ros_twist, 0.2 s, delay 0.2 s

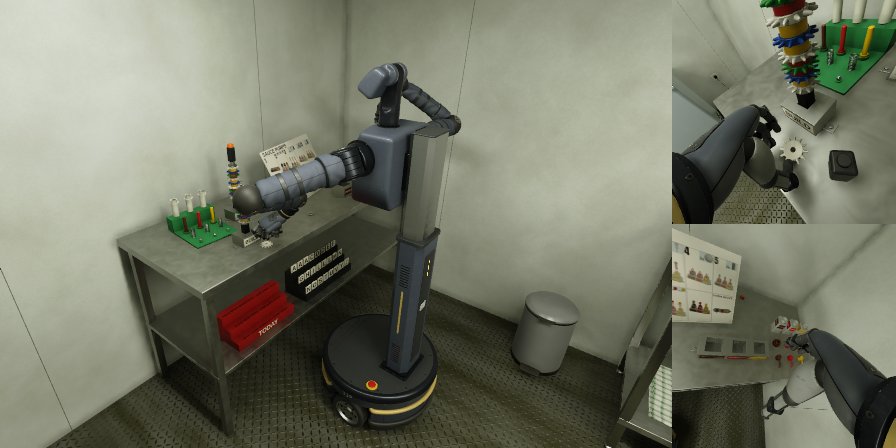R 332 -430 1182, 0 0 -100, 87 -50 0, 96, tips 15 -12 123, 21 106 124, 4 106 125, -13 107 122, -28 104 102. L 399 286 845, 29 -14 -95, -44 -90 0, 30, tips 16 -16 107, 16 -78 108, 6 -44 74, -10 -40 66, -21 -39 60. Base. Camera -647 1216 1613, 54 -71 -46, -79 -61 2

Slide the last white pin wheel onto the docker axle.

right_twist: {linear: {x: 0.000, y: 0.000, z: 0.000}, angular: {x: 0.00, y: 0.00, z: 0.00}}
right_gripper: {position: 0.096}
right_thumb: {thumb_x: 0.000, thumb_y: 0.000, thumb_z: 0.000}
right_index: {index_x: 0.000, index_y: 0.000, index_z: 0.000}
right_middle: {middle_x: 0.000, middle_y: 0.000, middle_z: 0.000}
right_ring: {ring_x: 0.000, ring_y: 0.000, ring_z: 0.000}
right_little: {little_x: 0.000, little_y: 0.000, little_z: 0.000}
left_twist: {linear: {x: -0.002, y: -0.001, z: -0.001}, angular: {x: 0.00, y: 0.00, z: 0.00}}
left_gripper: {position: 0.030}
left_thumb: {thumb_x: 0.000, thumb_y: 0.000, thumb_z: 0.000}
left_index: {index_x: 0.000, index_y: 0.000, index_z: 0.000}
left_middle: {middle_x: 0.000, middle_y: 0.000, middle_z: 0.000}
left_ring: {ring_x: 0.000, ring_y: 0.000, ring_z: 0.000}
left_little: {little_x: 0.000, little_y: 0.000, little_z: 0.000}
cmd_vel: {linear: {x: 0.000, y: 0.000}, angular: {z: 0.00}}
